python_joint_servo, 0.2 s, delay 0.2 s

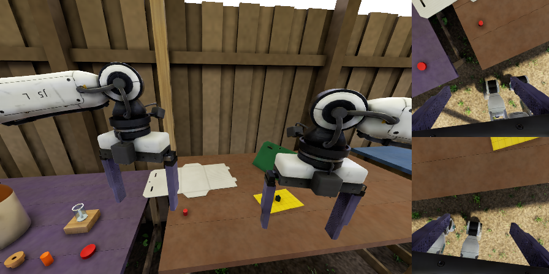R joints 116 38 -94 104 -67 97 -113, 415 -148 210, 0 0 -100, 0 -100 0, 128. L joints 128 46 -101 107 -60 98 -119, 393 200 248, 0 0 -100, 0 -100 0, 128. Torso joints 291. Base. Head 10 20. Camera 162 16 501, 93 16 -34, 17 -99 0
right.servo_j([2.023, 0.658, -1.639, 1.818, -1.172, 1.685, -1.970])
right.gripper.move(0.128)
left.servo_j([2.234, 0.801, -1.763, 1.869, -1.049, 1.715, -2.078])
left.gripper.move(0.128)
torso.move(0.291)
base.move(0.000, 0.000, 0.000)
head.move(0.170, 0.348)

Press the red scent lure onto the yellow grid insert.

right.servo_j([2.023, 0.655, -1.639, 1.816, -1.172, 1.685, -1.969])
left.servo_j([2.233, 0.803, -1.764, 1.869, -1.049, 1.715, -2.080])
base.move(0.001, 0.000, 0.021)
